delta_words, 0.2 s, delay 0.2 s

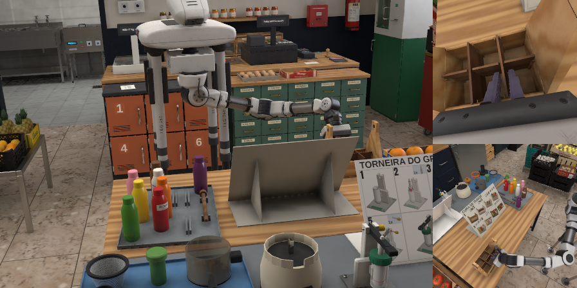R 487 707 1872, 10 76 -64, -99 0 -14, 16. Base. Camera 776, -1 33 95, 100 4 0

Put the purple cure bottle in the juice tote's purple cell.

R left 3 up 17 away 13 B500500500
